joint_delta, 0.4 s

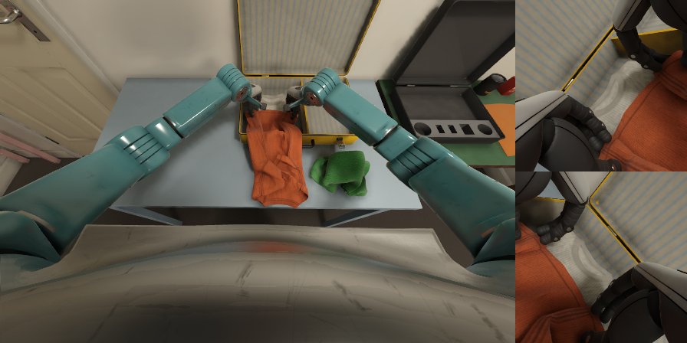R joints 54 23 -56 81 28 -64 37, 603 -123 47, 0 0 -100, 98 19 0, 22, tips 15 28 124, 21 65 125, 4 65 125. L joints 58 7 -56 67 25 -62 31, 612 21 46, 0 0 -100, -95 32 0, 23, tips 15 -28 124, 21 -65 125, 4 -65 125. Torso joints 302. Base. Head 1 66. Camera 130 1 554, 41 0 -91, 1 -100 0

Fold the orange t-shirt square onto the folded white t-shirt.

R498499499496499504499501t500500500i500500500m500500500 L498499499497499504499500t500500500i500500500m500501500 B500500500
